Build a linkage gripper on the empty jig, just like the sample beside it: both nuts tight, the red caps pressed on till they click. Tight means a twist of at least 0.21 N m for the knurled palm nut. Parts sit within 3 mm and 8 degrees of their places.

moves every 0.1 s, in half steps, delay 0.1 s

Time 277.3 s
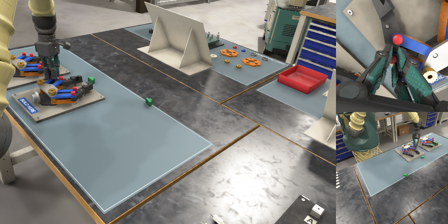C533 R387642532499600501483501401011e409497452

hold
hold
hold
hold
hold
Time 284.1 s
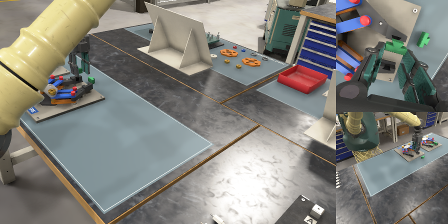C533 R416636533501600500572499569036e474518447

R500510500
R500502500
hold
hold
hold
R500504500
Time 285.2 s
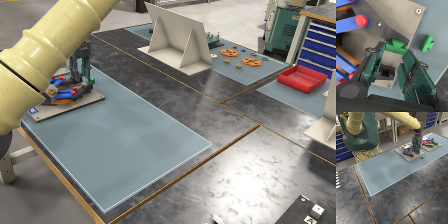C533 R416641533499600500571500570036e474521449

R498510498
R500512500
R500512500e505510505
R498510500
R498510500
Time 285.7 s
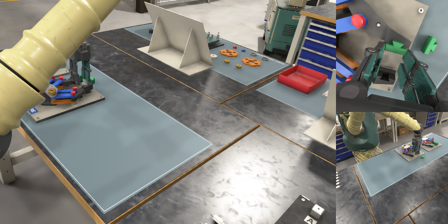C533 R416645533499600500571500570036e474522451

R500508500
R500504500500500500510
R500502500500500500509
hold
hold
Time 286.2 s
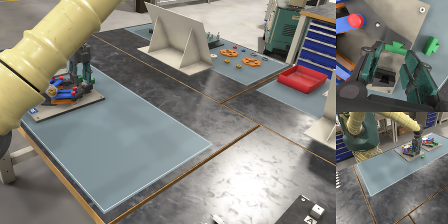C533 R416646533499600500571500570045e474523451

hold
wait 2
R500474500
R498450500500498500500
R499444504500486500500
R500454510500470500514e516502487
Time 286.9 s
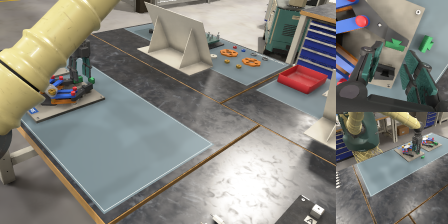C533 R416639533499600500569500572045e474520449

R501470520500448500500e522520499
R504484526500430498500e522532509
R502492528500422498500e519536515
R501498530500422500500e515538518
R503506532500422500500e511540520
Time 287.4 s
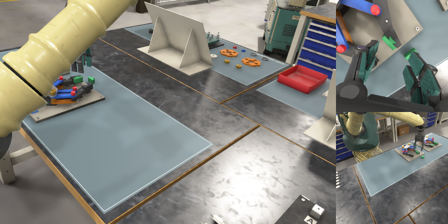C533 R417632540500600500518500598059e479526449

R505512530500422500500e511542520
R502518526500422500500e509540519
R501520522500424498500e507538519
R499524520502434500500e507536517
R501524518502450500500e504530515
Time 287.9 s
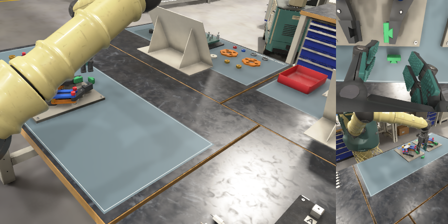C533 R418637548500600500443500582059e482539456

R502516510500472500500
hold
hold
hold
R500528500500498500493
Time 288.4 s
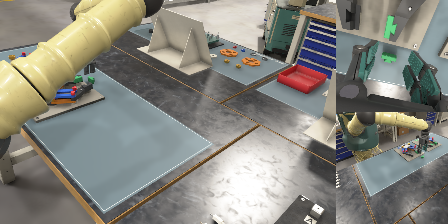C533 R418639549500600500433500574059e483541457

R502556500
R502556500
R500540498
R497520496502498500500
hold
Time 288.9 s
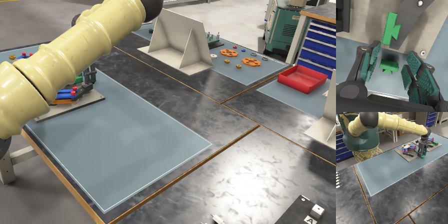C533 R418651549500600501432500573052e482545460

R500500500500500500500
hold
R500500500500500500460
R498498500500500500460
R498498500500500500460
